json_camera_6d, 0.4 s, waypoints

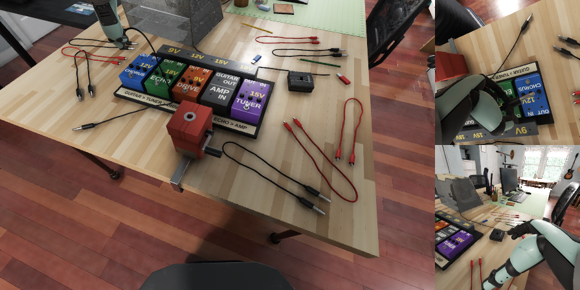R 363 -106 311, -63 27 73, 25 -81 52, 81, tips 13 -10 103, 18 89 104, 3 90 105. L -244 -288 502, -8 -33 94, -18 -92 -34, 3, tips 14 -29 90, 15 -50 91, 5 -38 52. Base. Head -1 44. Camera 473, 0 -54 -84
{"right": {"position": [0.363, -0.106, 0.311], "rotation": [-0.737, -0.511, -0.443, 0.251, -0.815, 0.522], "gripper": 0.081, "thumb": [0.013, -0.010, 0.103], "index": [0.018, 0.089, 0.104], "middle": [0.003, 0.090, 0.105]}, "left": {"position": [-0.244, -0.288, 0.502], "rotation": [-0.980, 0.198, -0.015, -0.181, -0.923, -0.340], "gripper": 0.003, "thumb": [0.014, -0.029, 0.090], "index": [0.015, -0.050, 0.091], "middle": [0.005, -0.038, 0.052]}, "base": [0.000, 0.000, 0.000], "head": [-0.024, 0.769]}

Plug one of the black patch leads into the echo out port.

{"right": {"position": [0.363, -0.106, 0.311], "rotation": [-0.737, -0.511, -0.443, 0.251, -0.815, 0.523], "gripper": 0.081, "thumb": [0.013, -0.010, 0.103], "index": [0.018, 0.089, 0.104], "middle": [0.003, 0.090, 0.105]}, "left": {"position": [-0.220, -0.307, 0.523], "rotation": [-0.832, 0.513, 0.211, -0.555, -0.777, -0.298], "gripper": 0.001, "thumb": [0.016, -0.044, 0.082], "index": [0.019, -0.036, 0.082], "middle": [0.005, -0.038, 0.052]}, "base": [0.000, 0.000, 0.000], "head": [-0.024, 0.769]}
